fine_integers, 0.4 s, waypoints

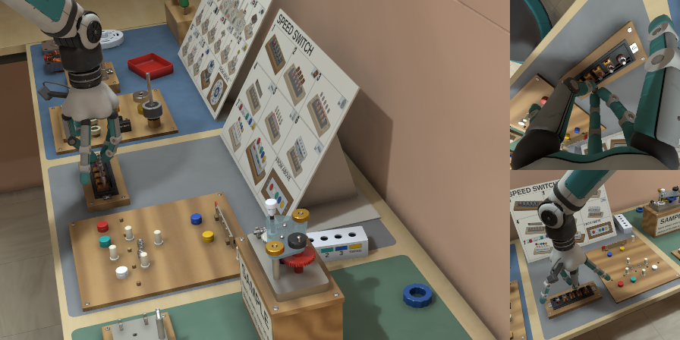R 509 419 879, 0 -1 -100, 99 -11 0, 9, tips 0 -12 147, 102 -33 138, 8 10 147, -8 10 147, -104 -34 137. Camera 335 -1027 1642, 28 82 -50, 93 -35 -6
50939,41898,87894,23390,20892,-128,850,0,-1195,14675,10186,-3336,13767,752,957,14702,-750,1016,14728,-10414,-3422,13678

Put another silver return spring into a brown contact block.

50957,43222,87019,23187,21261,-40,0,0,-800,14474,10259,-3289,13762,617,648,14575,-465,649,14522,-10592,-3443,13515
